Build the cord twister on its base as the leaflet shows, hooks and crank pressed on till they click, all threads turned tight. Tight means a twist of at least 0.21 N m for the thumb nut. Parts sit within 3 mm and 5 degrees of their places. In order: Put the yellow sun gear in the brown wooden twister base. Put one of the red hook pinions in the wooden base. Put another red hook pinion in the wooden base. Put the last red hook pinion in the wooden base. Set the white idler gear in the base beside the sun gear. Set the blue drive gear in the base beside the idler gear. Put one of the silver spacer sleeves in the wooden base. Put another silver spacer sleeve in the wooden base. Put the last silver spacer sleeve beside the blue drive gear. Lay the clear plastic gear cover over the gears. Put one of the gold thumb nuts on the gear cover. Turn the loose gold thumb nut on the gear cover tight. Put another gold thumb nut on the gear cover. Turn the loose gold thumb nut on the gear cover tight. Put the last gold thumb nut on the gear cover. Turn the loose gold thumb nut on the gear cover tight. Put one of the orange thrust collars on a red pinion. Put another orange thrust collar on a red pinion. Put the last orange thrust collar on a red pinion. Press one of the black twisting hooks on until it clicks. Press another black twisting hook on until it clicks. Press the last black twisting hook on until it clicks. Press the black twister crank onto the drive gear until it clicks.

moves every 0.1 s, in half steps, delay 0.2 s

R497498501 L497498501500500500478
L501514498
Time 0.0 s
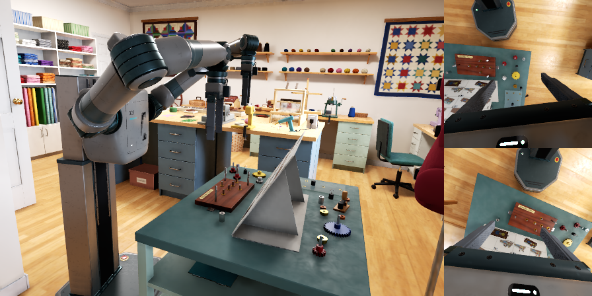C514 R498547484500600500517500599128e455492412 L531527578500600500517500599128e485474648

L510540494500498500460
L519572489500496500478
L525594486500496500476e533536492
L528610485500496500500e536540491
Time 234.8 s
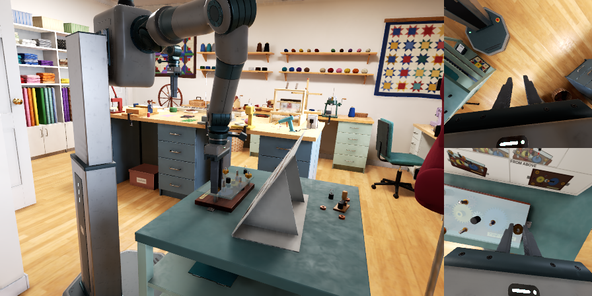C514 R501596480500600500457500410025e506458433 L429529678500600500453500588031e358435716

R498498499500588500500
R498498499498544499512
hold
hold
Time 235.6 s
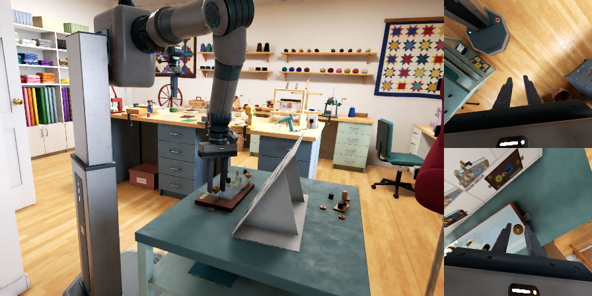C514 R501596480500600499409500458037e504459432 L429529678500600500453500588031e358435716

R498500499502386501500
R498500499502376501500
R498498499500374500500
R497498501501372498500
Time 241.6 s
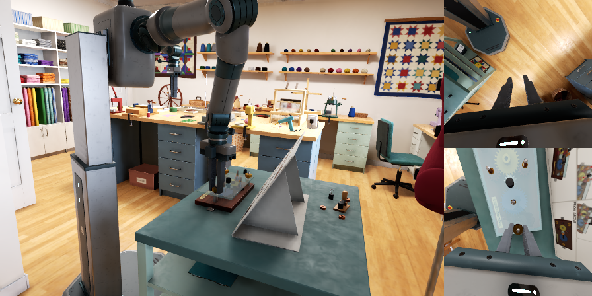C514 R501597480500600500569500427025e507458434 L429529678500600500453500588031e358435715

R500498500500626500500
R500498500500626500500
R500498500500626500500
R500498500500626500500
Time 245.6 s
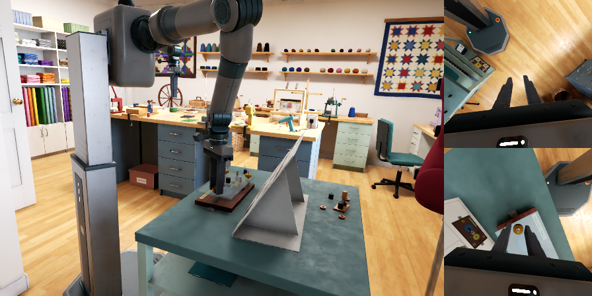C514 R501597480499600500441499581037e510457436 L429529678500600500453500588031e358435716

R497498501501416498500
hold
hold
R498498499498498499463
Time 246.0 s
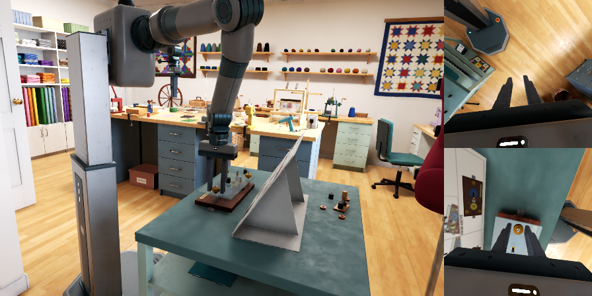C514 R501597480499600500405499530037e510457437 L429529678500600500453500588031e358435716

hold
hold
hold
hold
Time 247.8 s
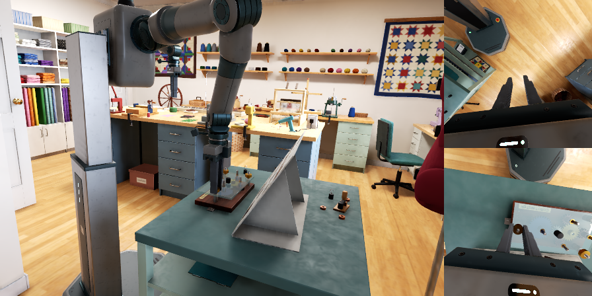C514 R501597480499600500549500587025e509457436 L429529678500600500453500588031e358435716

R500500500500630500500
R500500500500630500500
R500500500500630500500
R500500500500630500500
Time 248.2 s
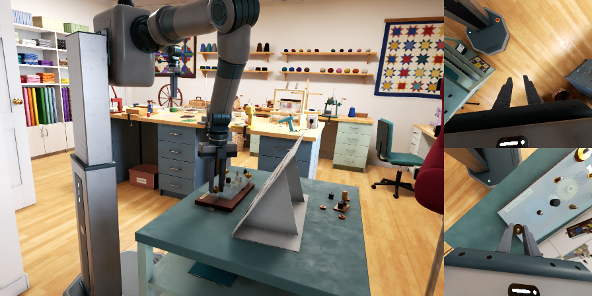C514 R501597480500600501597500526025e508458435 L429529678500600500453500588031e358435716

R500500500500632500500
R500500500500632500500
R498500499500630500500
R498500499500630500500
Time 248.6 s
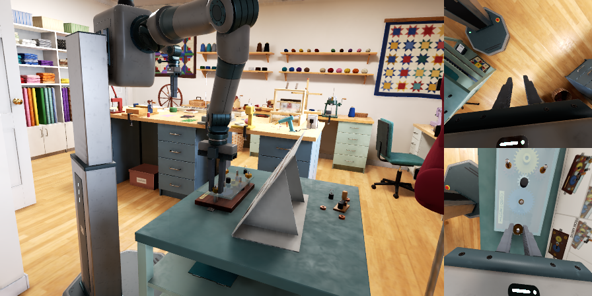C514 R501597480500600500586500449025e507458435 L429529678500600500453500588031e358435716

R498500499500630500500
R498500499500630500500
R498500499500630500500
R498500499500630500500
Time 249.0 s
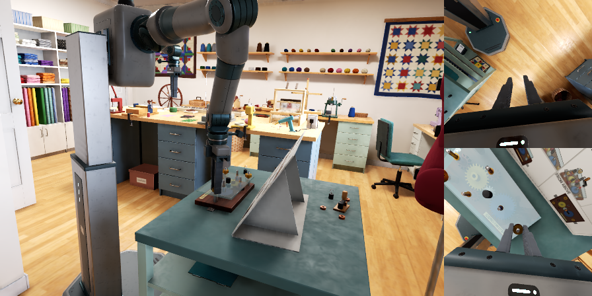C514 R501597480500600500523500403025e507458434 L429529678500600500453500588031e358435716

R498500499500628500500e492506494 Le500500500
R498500499500628500500
R500500500500622500500
R498500499500586500500
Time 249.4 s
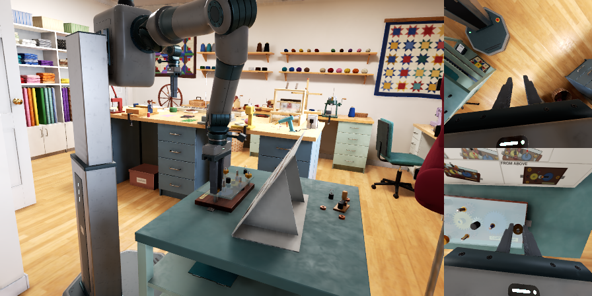C514 R501597480500600500446500416025e506459433 L429529678500600500453500588031e358435716

R500500500500544500512
hold
hold
hold
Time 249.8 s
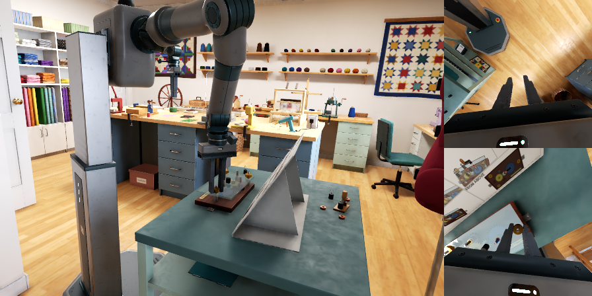C514 R501597480500600500409500458033e505459433 L429529678500600500453500588031e358435715

R496498500500492500500
R496498500500456500500
R496498500500414500500
R498498499500386500500
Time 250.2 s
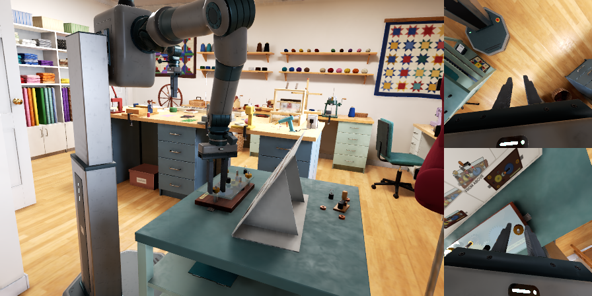C514 R501597480500600500409500458037e505459433 L429529678500600500453500588031e358435715

R498498499500376500500
R498498499500372500500
R497498501500372500500
R497498501500372500500
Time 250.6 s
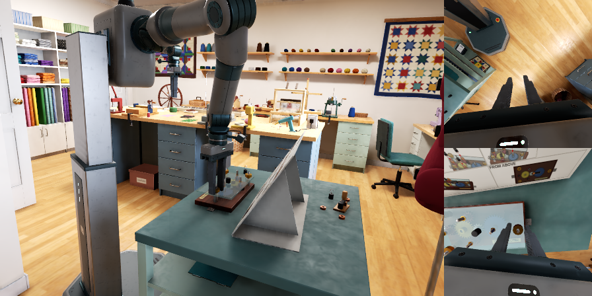C514 R501597480500600500449500414037e506459433 L429529678500600500453500588031e358435715

R497498501500374500500
R498498499500372500500
R498498499500372500500
R498498499500372500500
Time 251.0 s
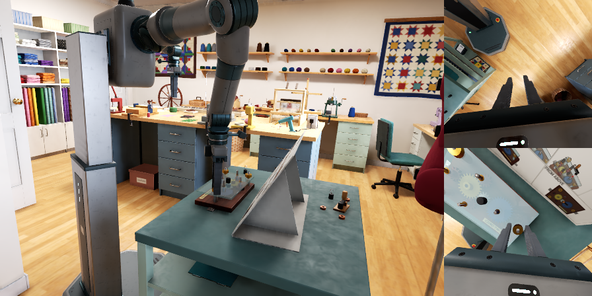C514 R501597480500600500525500403037e507458434 L429529678500600500453500588031e358435715

R498500499500374500500
R497500501500374500500
R498498499500372500500
R498498499500372500500
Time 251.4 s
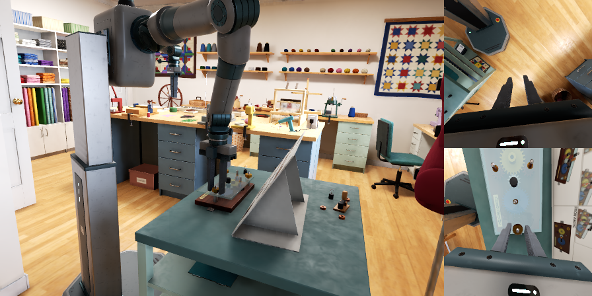C514 R501597480500600500586500449037e508458435 L429529678500600500453500588031e358435715

R496498498500372500500e500502500
R496498500500374500500
R497498501500374500500
R498498499500372500500
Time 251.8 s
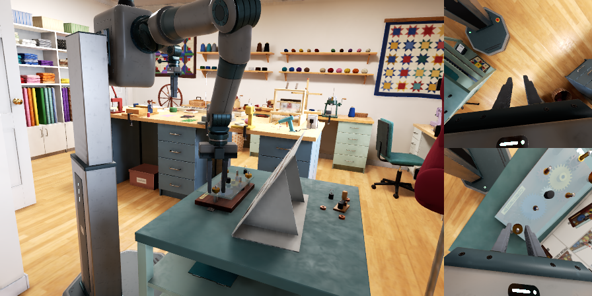C514 R501597480500600500597500525037e508458436 L429529678500600500453500588031e358435715

R498498499500372500500
R498498499500372500500
R498498499500372500500
R498500499500372500500
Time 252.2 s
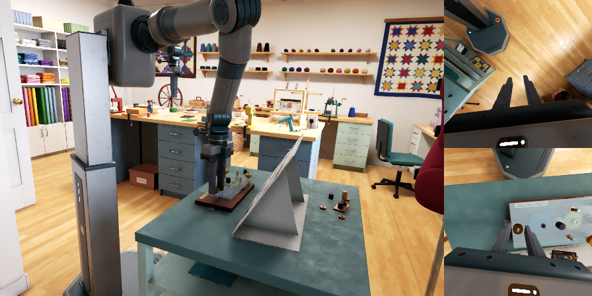C514 R501597480500600500551500586037e509457436 L429529678500600500453500588031e358435715

R497500501500374500500
R497498501500374500500
R497498501500372500500
R498498499498372499500
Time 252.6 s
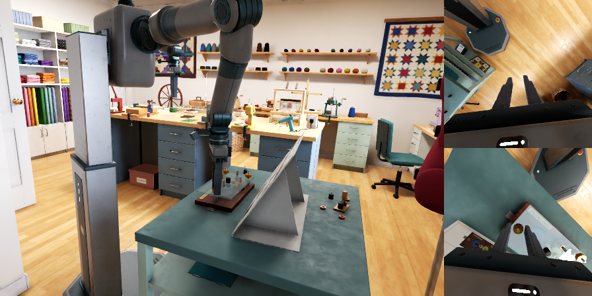C514 R501597480500600500475500597037e510457437 L429529678500600500453500588031e358435715

R498498499498380499500
R498498499500416500500
hold
hold
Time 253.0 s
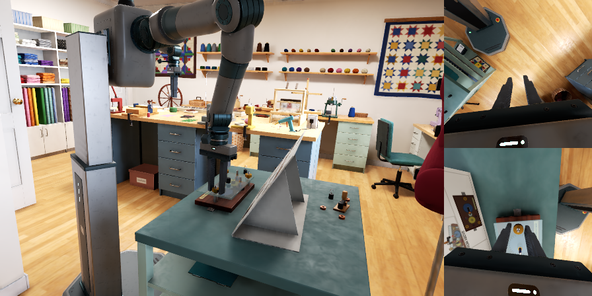C514 R501597480500600499415500552037e511457437 L429529678500600500453500588031e358435715

R498498499501498498463
hold
hold
hold
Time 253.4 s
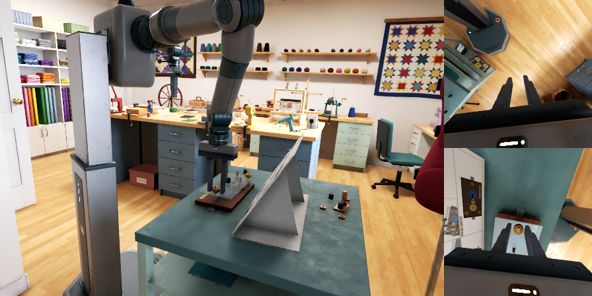C514 R501597480500600500406500535032e511457437 L429529678500600500453500588031e358435715

hold
hold
R498498499498544499500
R498498499498586499500
R498498499500616500500
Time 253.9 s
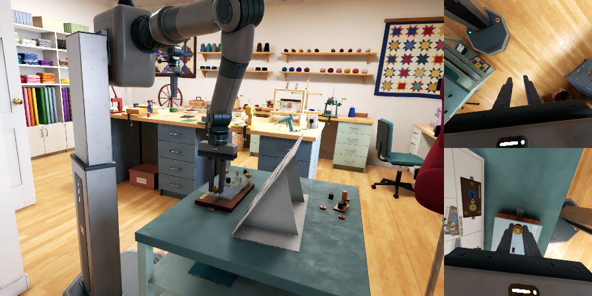C514 R501597480500600500407500536025e511457437 L429529678500600500453500588031e358435716

R498498499500624500500e492506494
R498498499500626500500
R498498499500626500500
R498498499500624500500
